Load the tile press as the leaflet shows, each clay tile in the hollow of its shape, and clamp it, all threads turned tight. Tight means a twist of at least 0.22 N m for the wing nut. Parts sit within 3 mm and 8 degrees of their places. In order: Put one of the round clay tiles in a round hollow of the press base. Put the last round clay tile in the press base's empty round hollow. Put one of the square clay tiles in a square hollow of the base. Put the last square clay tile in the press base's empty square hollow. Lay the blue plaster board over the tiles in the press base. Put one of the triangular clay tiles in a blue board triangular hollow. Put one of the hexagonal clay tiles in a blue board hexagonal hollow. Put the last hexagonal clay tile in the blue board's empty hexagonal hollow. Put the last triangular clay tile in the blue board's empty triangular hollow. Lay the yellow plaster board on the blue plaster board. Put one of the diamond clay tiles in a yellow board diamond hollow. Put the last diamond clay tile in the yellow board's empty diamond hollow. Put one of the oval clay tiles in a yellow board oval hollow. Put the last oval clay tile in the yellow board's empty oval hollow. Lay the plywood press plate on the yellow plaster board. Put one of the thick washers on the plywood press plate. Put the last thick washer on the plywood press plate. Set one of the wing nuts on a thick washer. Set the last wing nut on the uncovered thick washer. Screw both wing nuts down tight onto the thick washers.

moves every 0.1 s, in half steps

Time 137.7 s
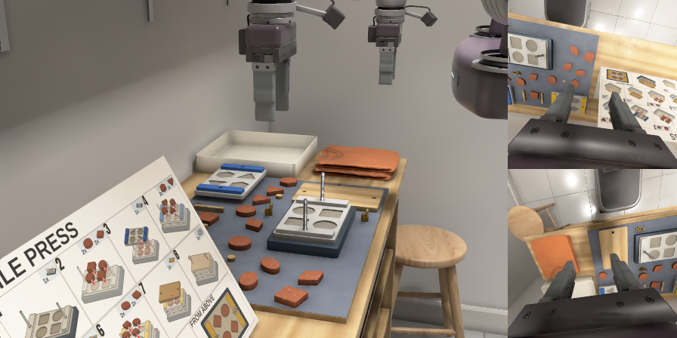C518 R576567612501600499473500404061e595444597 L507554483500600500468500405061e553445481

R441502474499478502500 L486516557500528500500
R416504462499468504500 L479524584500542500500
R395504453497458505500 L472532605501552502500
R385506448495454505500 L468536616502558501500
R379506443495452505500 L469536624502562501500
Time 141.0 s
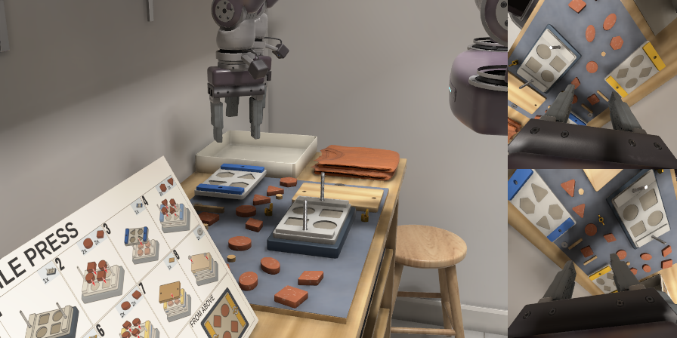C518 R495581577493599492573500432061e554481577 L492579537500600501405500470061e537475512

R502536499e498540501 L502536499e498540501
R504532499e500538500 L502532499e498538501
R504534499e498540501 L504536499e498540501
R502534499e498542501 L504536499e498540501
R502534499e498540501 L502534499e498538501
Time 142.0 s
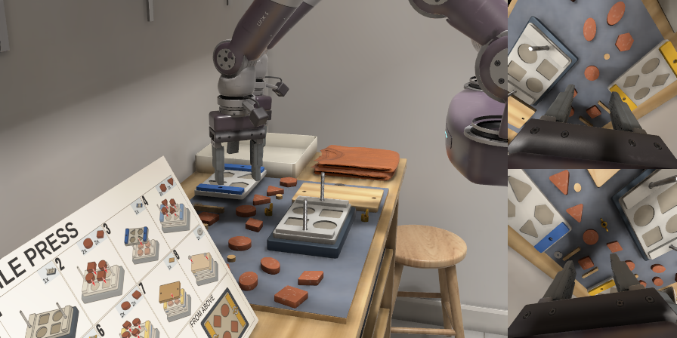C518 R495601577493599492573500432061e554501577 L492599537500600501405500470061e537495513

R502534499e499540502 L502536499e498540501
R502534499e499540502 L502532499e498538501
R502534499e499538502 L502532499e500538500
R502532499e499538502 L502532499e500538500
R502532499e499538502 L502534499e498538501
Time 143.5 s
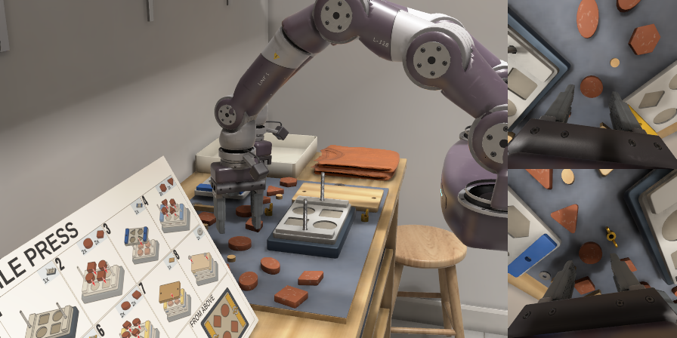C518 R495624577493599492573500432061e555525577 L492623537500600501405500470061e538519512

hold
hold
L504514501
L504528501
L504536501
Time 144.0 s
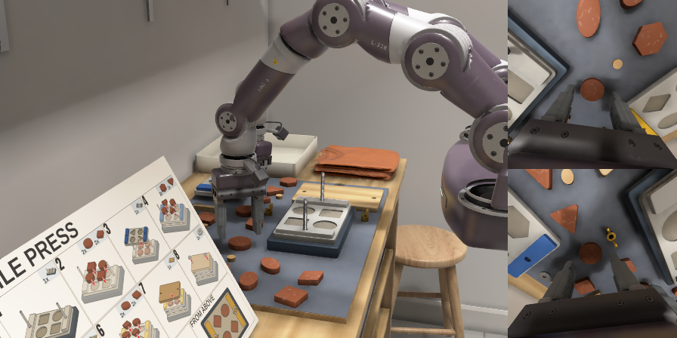C518 R495624577493599492573500432061e555525577 L493627538500600501405500470061e537521513

L504534499
L502520499
L502506499501502502480
L502500499
L502498499500500500500
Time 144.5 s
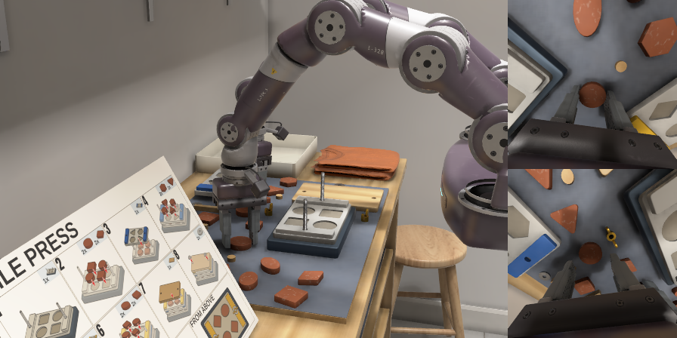C518 R495624577493599492573500432061e555525577 L493631537500600501404500471044e536524514

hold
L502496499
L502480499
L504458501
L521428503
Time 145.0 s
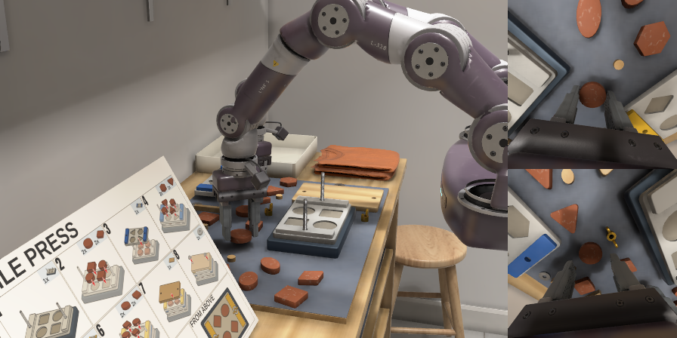C518 R495625577493599492573500432061e555525577 L493625538500600501405500470044e537521513

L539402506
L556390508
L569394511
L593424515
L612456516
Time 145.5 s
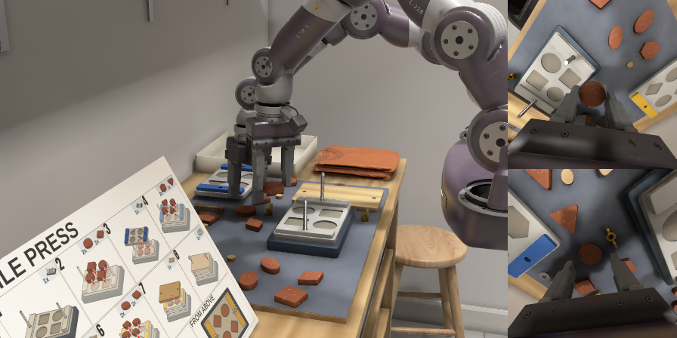C518 R495625577493599492573500432061e555525577 L512601541499600501405499470041e555502509

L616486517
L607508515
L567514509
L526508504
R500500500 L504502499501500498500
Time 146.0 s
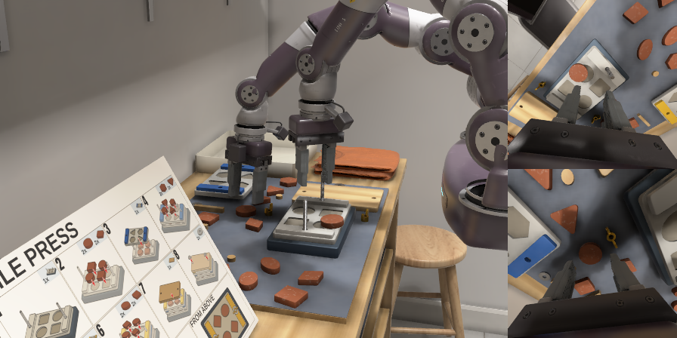C518 R495625577493599492573500432061e555525577 L530602543500600501405500470041e566496509

hold
hold
L504500499
L511510501500504500500
L521526501500508500520
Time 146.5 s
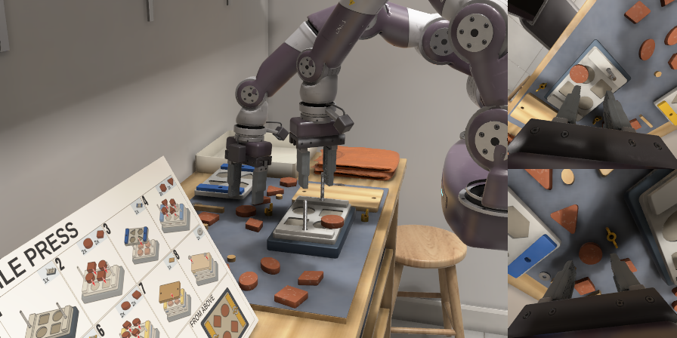C518 R495625577493599492573500432061e555525577 L531604543500600501404500472042e566496510

L533544502500512500500
L540554502500514500500
L536546503500514500500
L528532503502510499500
L516516500
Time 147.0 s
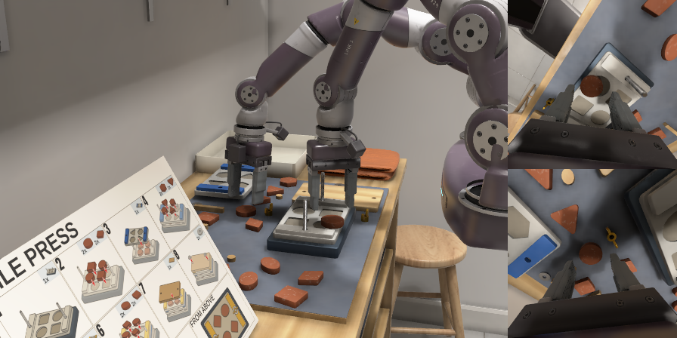C518 R495625577493599492573500432061e555525577 L539615544500600501402501482061e565500515

L506506498
L502500499500500500500
hold
L500500500
L499510498
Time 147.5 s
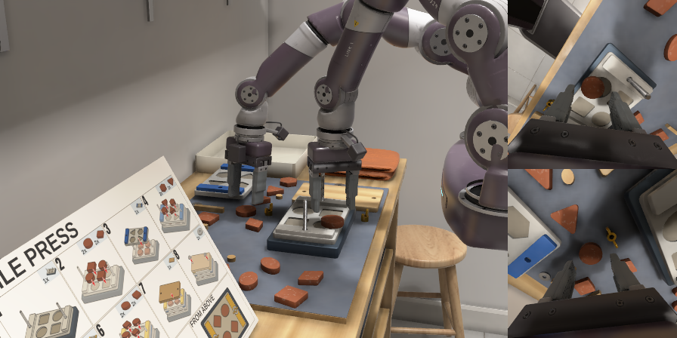C518 R495625577493599492573500432061e555526577 L539616544501600501402501482061e565500515

L499522498
L502528499
L502528499498502501500
L502518499
L502508499
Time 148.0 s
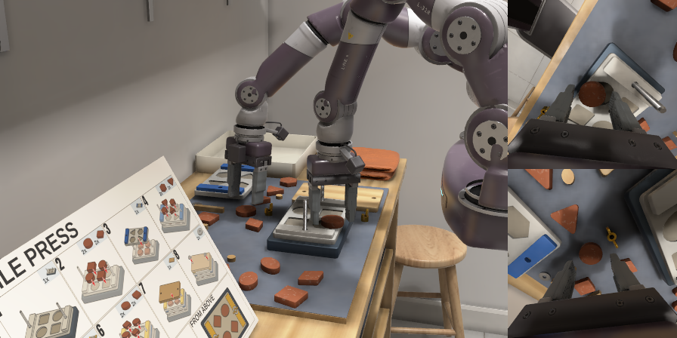C518 R495625577493599492573500432061e555525577 L539623544501600500401501483061e562505518

hold
hold
L501498498501500502480
hold
L502498499500500500500
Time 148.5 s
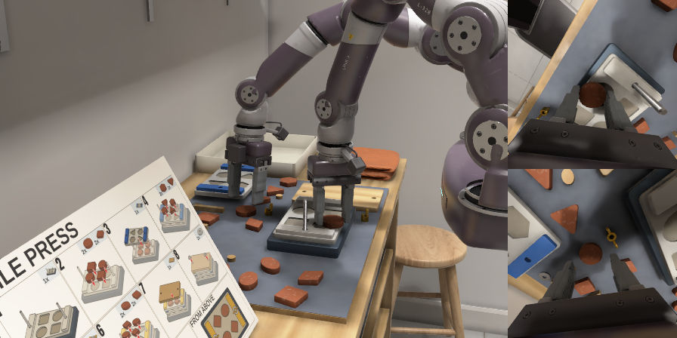C518 R495625577493599492573500432061e555525577 L539623543500600500401500483044e562505518

hold
L502496499
L502486499
L500478500
L498486499
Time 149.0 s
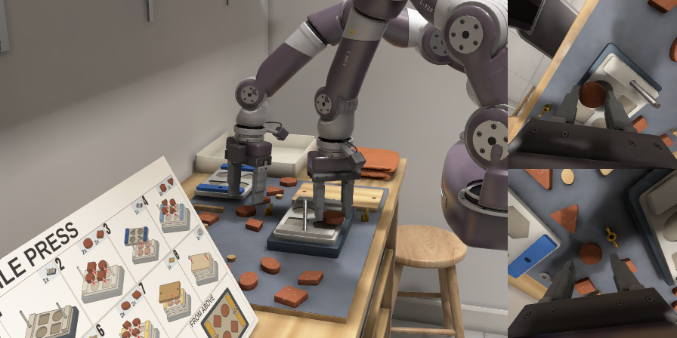C518 R495625577493599492573500432061e555525577 L539620544500600500401500483044e563503517

L493496498
L485498498
L481496497
L487496497
hold
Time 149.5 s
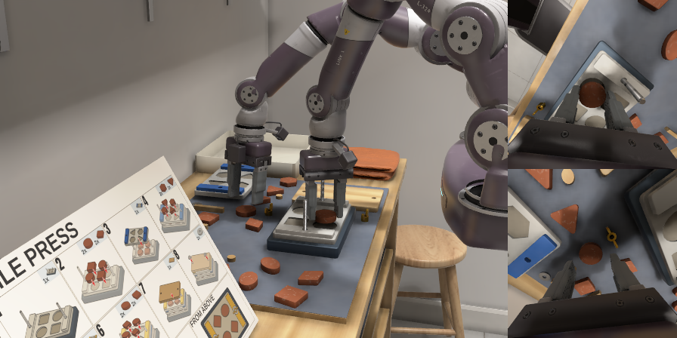C518 R495625577493599492573500432061e555526577 L535620543500600500401500483044e561504517

hold
hold
R500512500 L503506497502500499500
R498524501498500501500 L503514497
R498530501 L502518499
R500528500 L502514501
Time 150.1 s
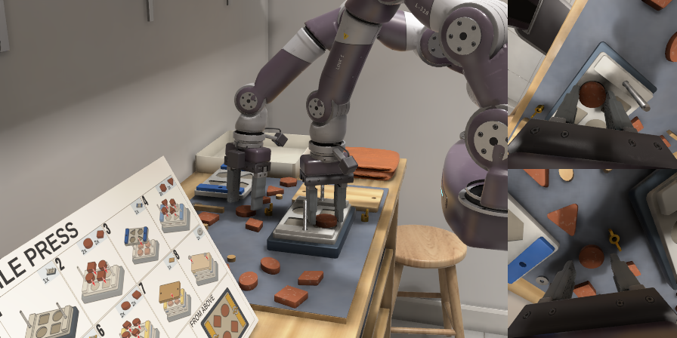C518 R494629577493599491573499432061e553529578 L535622543501600501401501483044e560505517

R502518499 L502508499
R501506498500500500480 L502504499501500502510
L502502499500500500506
R502498499
hold
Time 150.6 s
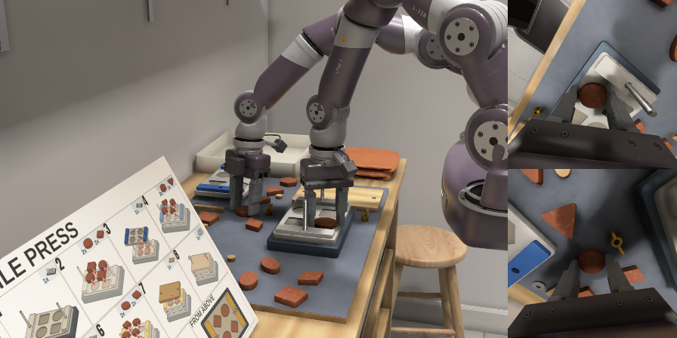C518 R494632577493599491573499432044e552531578 L535624543501600501401501483050e559506518

R502496499 L502496499
R502482499 L502482499
R507462496 L501462498501498502500
R535444483 L501432498501492502500
R563436465 L500410494500486500500
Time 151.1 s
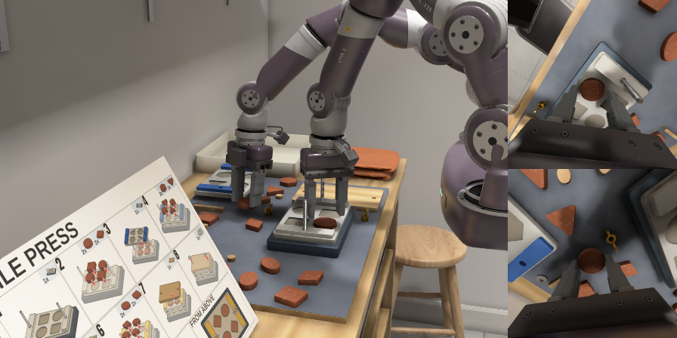C518 R497625576493599491573499432044e556524577 L535616543500600501402500481050e563501514

R589448452 L494412477500480500500
R601468444 L485428452500474500508
R594490448 L473458422499468498500
R576506457 L465482398498462499500
R556512469 L461496384498460501500
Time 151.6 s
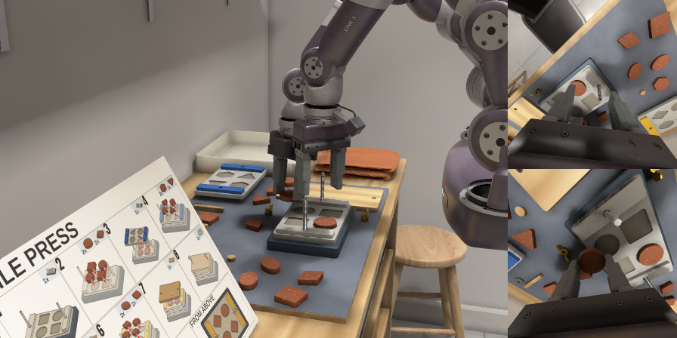C518 R520618564492599492573500432044e569508570 L530601528500600502410501457058e568492501

R542512479 L462500378498458501500
R524506488 L464500377498458501500
R511502495 L464500379498458501500
R504500499 L463504384496460501500
L466514395496464501500
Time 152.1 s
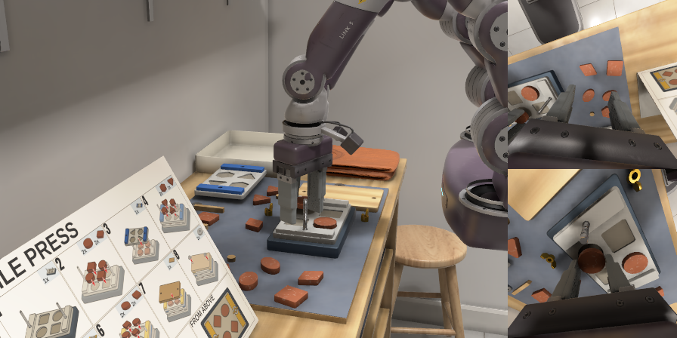C518 R525620560493599492573499432044e571507568 L519601497499600502432501427058e564492487

L477538419496474501500
L487560450498484501500
L494576477498492501500
L498580492
L502570499
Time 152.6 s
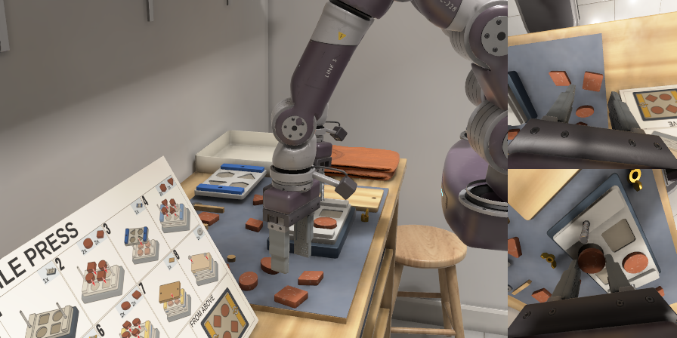C518 R525620560493599492573499432044e571507568 L514617484500600501443501418058e551501483

L504548501
L504524501
hold
hold
hold
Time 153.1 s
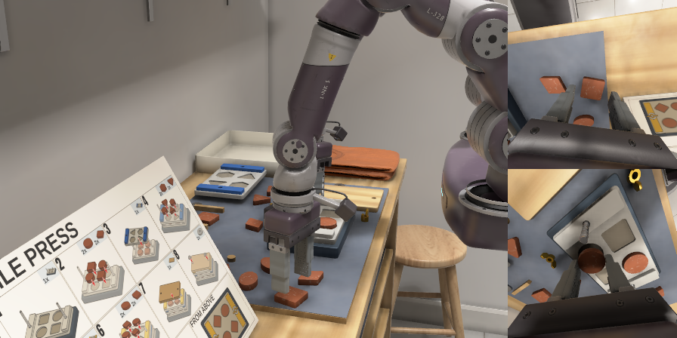C518 R525620560493599492573499432044e571507568 L515624484499600501443500418058e547505483

R501506502 L501512502
R501514502 L499524502500498500500
R502518501 L499528502
R502516501 L502526499
R502510501 L504516499
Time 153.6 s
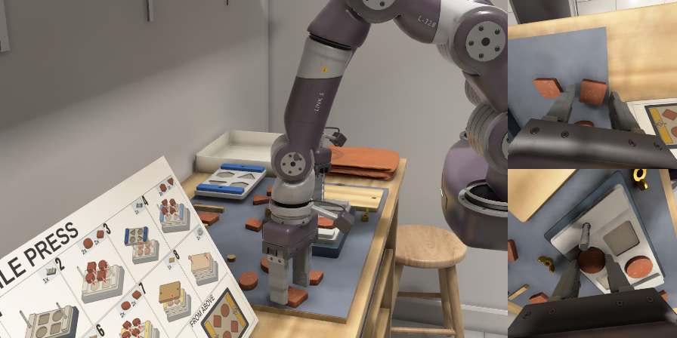C518 R525624561493599492573499432044e569509568 L514630485499600501444500417058e543509483

R502504501501500502510 L502506501500500500480
R502502499501500502506 L502500501
hold
hold
R502498501 L500496500
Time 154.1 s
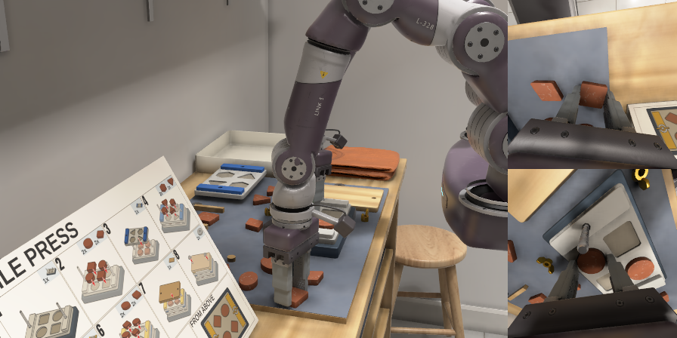C518 R525625561493599492573500432050e569510568 L514631485500600501444500417041e542510483

R502482501 L500482500
R502458501 L501462504
R506426509500504500500 L507438525500498500500
R514406521501508498500 L508418547500494500500
R528416551503514495500 L508402560500492500500
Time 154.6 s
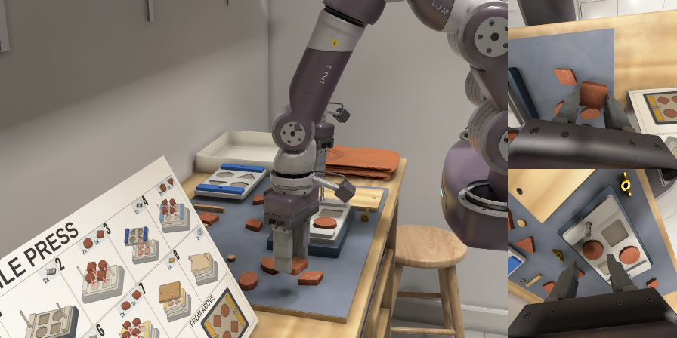C518 R527608564493599493570500429050e577501570 L515616491499600501446500416041e550502486

R542442580504520493500 L508400568500490500500
R554470602504524491500 L510416584500488500500
R559490615506528490500 L510436601500486500500
R561504612506526492500 L511464613501484498500
R556510603507520494500 L511486621502482499500
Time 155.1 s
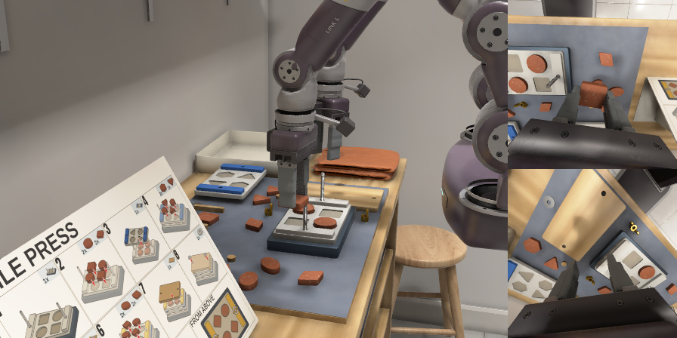C518 R541604590498600497553498415050e587495580 L518600516499600500457500410041e563493495

R544514579505514495500 L514498624502482499500
R528512553505510497500 L514500623502484499500
R515506525 L511510605502486499500
R508502506 L509522582504488499500
L508538560504492499500
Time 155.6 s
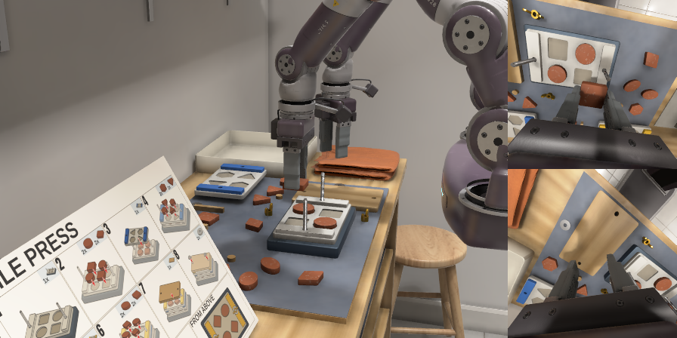C518 R546606600500600499548499412050e588495585 L520603543500600500469500405041e561499509

L506550540502494501500
L506560523
L503562512
L502554506502500499500
L502542501
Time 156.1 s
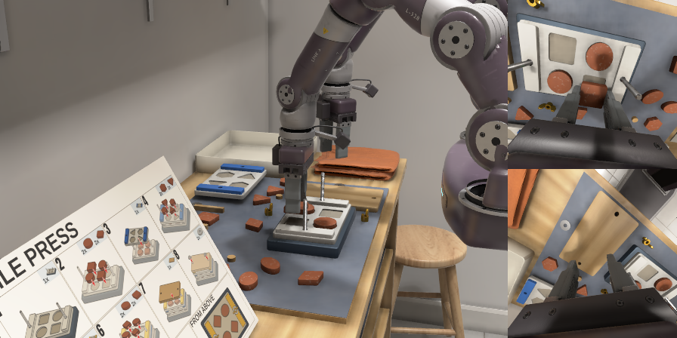C518 R546606600500600499548500412050e588495585 L521618548500600500471500404041e555507517

L504522499
hold
hold
hold
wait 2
R499498498
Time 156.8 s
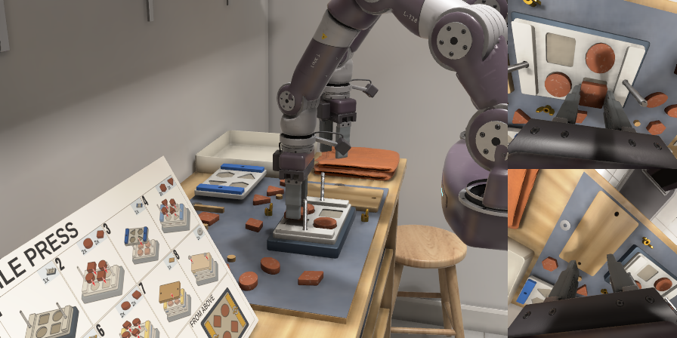C518 R546606600500600499548500412050e588495585 L521620548500600500471500404041e554509518

hold
hold
hold
L501506498
L501514496502500499500
L501518496
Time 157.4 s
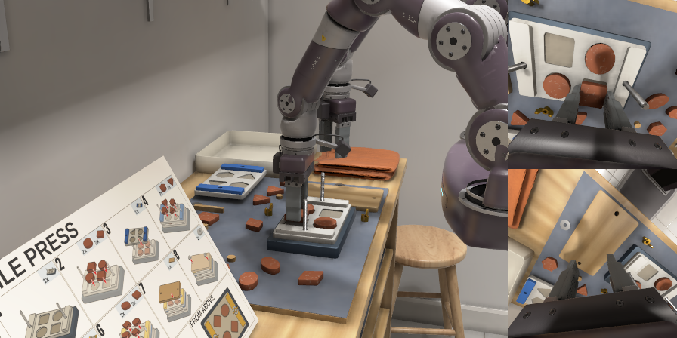C518 R545606600500600499548500412050e588495585 L521621548500600501471501404041e554510518

L499516498
L502510499
L502504499500500500506
hold
hold
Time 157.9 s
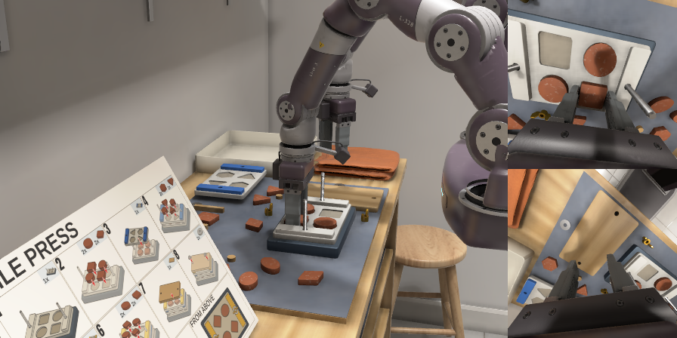C518 R545606600500600499548500412050e588495585 L521624547500600501471501404047e552511519

hold
R499498498
R488496493501506502500
R471492485501512504497
R445490473502522506500
R420488465503532510500 L501496498
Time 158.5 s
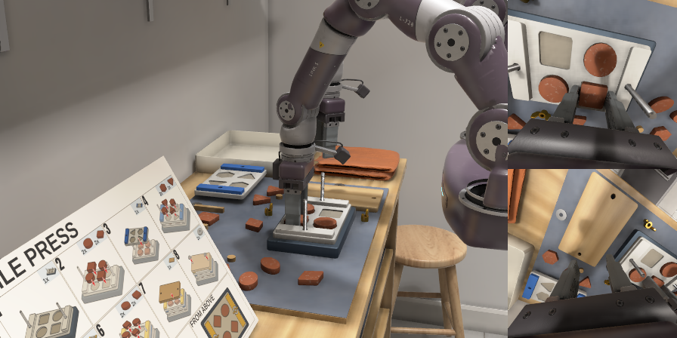C518 R536605596497600501537502407047e585496583 L521624547500600501471501404047e552511519

R401488456503540512500 L499480498
R392490452504544514500 L499460498
R385492448502548516500 L499428490
R385494450501548518500 L498408478
R385500448499550519500 L495414450
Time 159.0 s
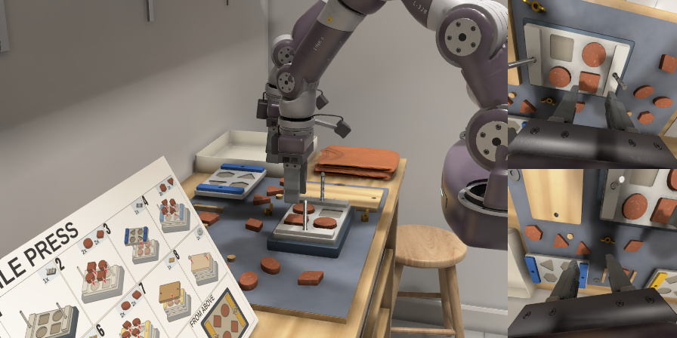C518 R507603584487599507495507400047e572504576 L520608544500600502471501404047e558503514

R390508450497548519500 L491438420
R400520456496540518500 L488466393
R411530461498532515500 L486488377
R425540468499526513500 L486504376
R434548470499522511500 L489512387
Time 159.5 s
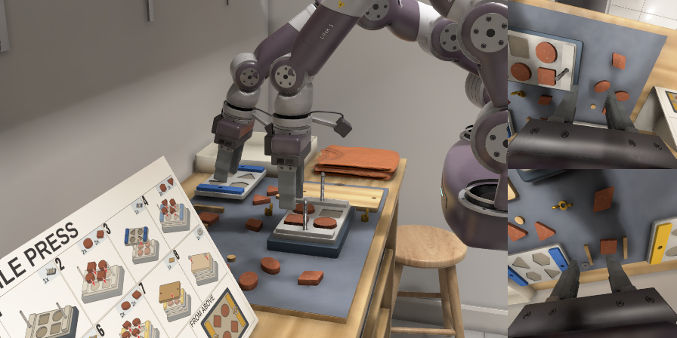C518 R483611573479597512463503407047e558520570 L516603516500600502471502404047e561495497

R441558474498516509500 L492514415
R449562478498512509500 L496512445
R463552487498510507500 L499506473
R475536492
R488518495499502502500
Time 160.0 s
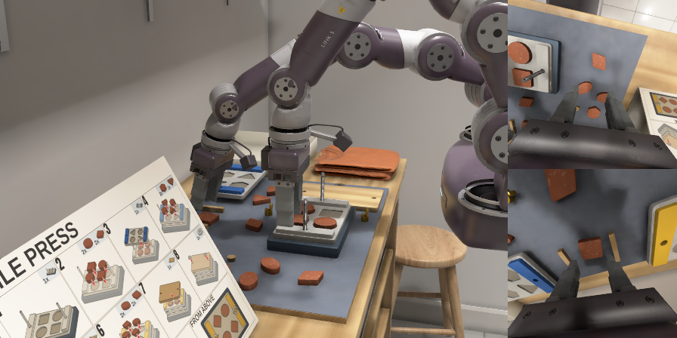C518 R472624569476596513454500411047e549538566 L515605506500600501471501404047e559496492

L502498499
hold
R502498501501500502500
hold
R502498501
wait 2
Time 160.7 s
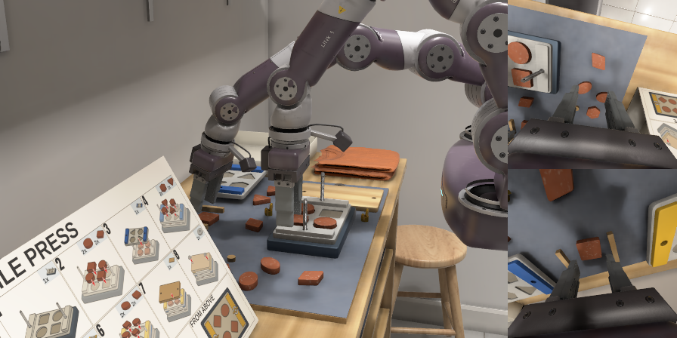C518 R472625568475596513454500411047e549539566 L515605505500600501471501404047e559496492

hold
R503496503
hold
hold
hold
R504512501
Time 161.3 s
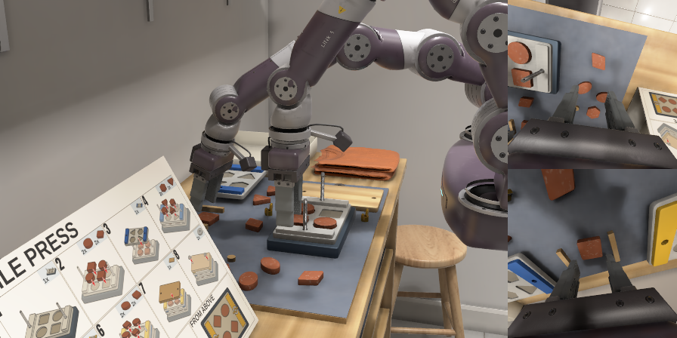C518 R472625569475596513454500411047e549539566 L515605505500600501471501404047e559496492

R504524501499500498500
R504530501
R502528501
R504518501
R502506499500500500491
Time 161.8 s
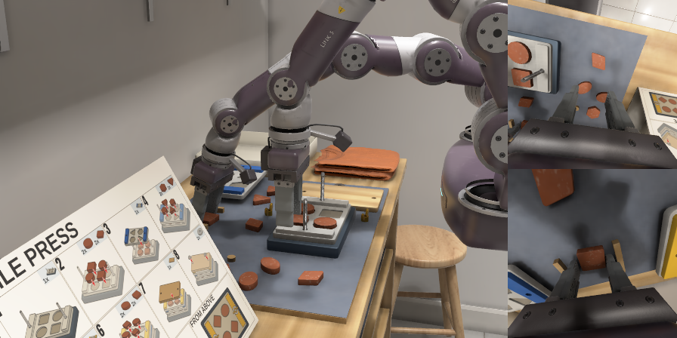C518 R472631569476596513454500411046e548543566 L515605505500600501471501404047e559496492

hold
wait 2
R502496499
R502482499
R504462501
R515442500500498500500
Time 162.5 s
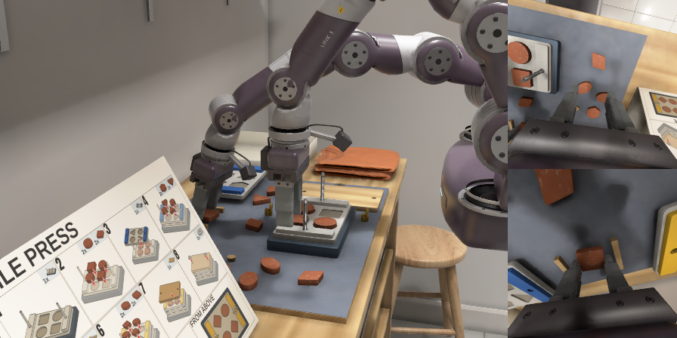C518 R472628569476596513454500411041e548541566 L515605505500600501471501404047e559496492

R532432496500496500500
R563446490500492500500
R593468486500492500500
R613488483499492498500
R623496482499492498500
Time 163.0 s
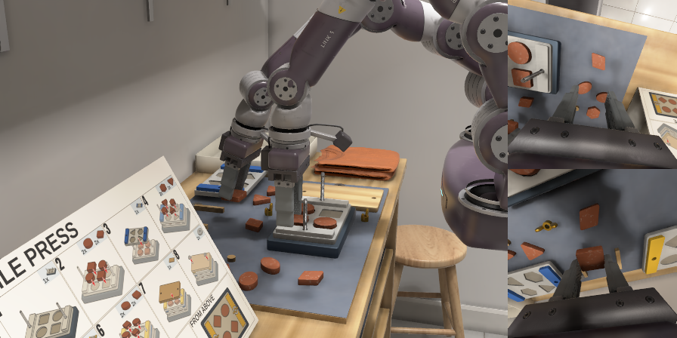C518 R491617566475596511460500408041e560519565 L515605505500600501471501404047e559496492

R625498481499492498500
R627500481499492498500
R629500480499492498500e561450490
R625500480499492498500e561458490
R609502482499492498500e554470492
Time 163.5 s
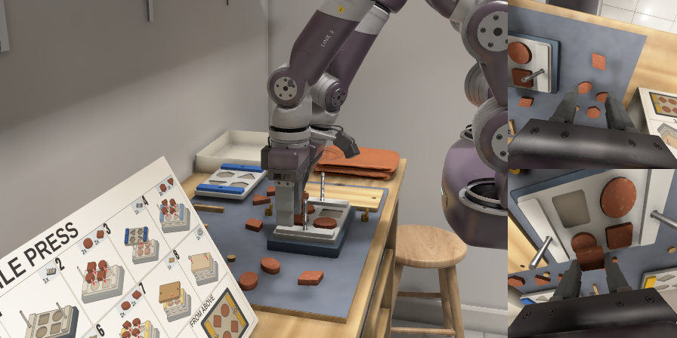C518 R523617561474596509467500406041e578504563 L515605505500600501471501404047e559495492

R590508487499494498500
R564514491
R542518493499498498500
R522514496
hold
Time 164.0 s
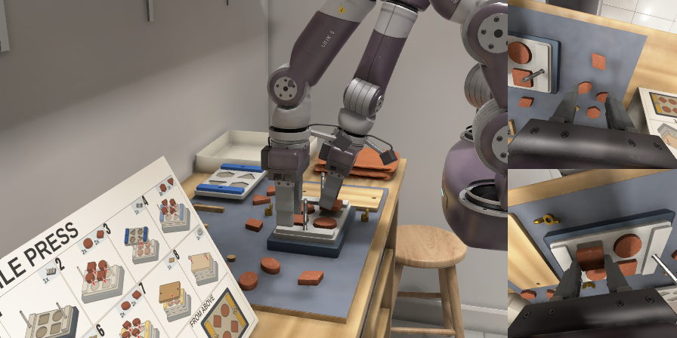C518 R538620558474596508470500405041e586503562 L515605506500600501471501404047e559496492

hold
hold
R502506499502498499500
R502512499
R502516499
